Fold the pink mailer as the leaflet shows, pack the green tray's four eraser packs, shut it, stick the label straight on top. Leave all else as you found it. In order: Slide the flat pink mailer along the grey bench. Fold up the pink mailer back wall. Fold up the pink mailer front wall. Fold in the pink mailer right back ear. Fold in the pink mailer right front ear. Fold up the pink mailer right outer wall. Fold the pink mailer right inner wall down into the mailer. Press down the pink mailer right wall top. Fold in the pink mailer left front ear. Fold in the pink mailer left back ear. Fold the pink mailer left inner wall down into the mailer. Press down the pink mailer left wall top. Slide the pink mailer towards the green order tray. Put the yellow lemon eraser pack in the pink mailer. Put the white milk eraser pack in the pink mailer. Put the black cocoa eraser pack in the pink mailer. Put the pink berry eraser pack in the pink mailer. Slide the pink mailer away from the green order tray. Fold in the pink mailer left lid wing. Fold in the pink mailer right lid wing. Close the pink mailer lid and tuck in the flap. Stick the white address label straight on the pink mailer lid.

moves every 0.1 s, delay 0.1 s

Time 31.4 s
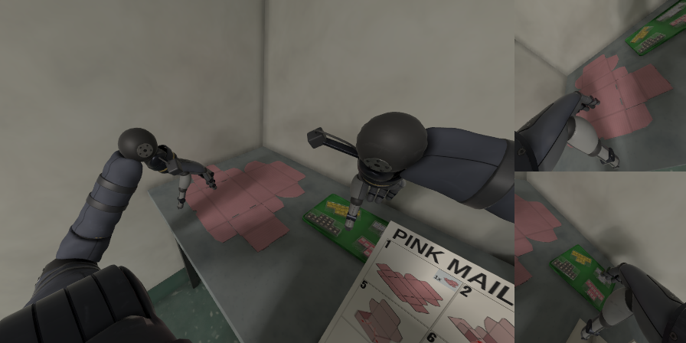C533 R554575329500600500564500577096t515488623i521606624m504606625r487607622l472604602e598536256 L455595365500600500436500423096t515512623i521394624m504394625r487393622l472396602e401603308 E539532

hold
E491501
E469505
E437510
E404515
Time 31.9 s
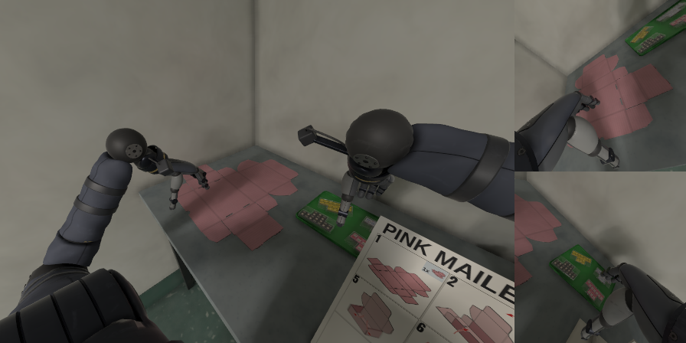C534 R547575333500600500558500581096t515488623i521606624m504606625r487607622l472604602e596536262 L446594362500600500442500419096t515512623i521394624m504394625r487393622l472396602e396603301 E536533

E377519
E360521
E356522
E364520
